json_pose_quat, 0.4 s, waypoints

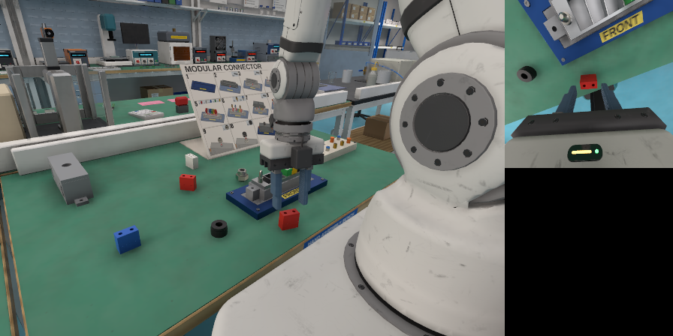R 323 -97 62, -13 5 -99, -34 -94 0, 47. Base. Camera 26 275 346, 67 -61 -42, -66 -75 4
{"arm": {"position": [0.323, -0.097, 0.062], "rotation": [0.014, -0.983, 0.173, 0.067], "gripper": 0.047}, "base": [0.000, 0.000, 0.000]}

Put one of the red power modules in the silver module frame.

{"arm": {"position": [0.323, -0.096, 0.036]}}
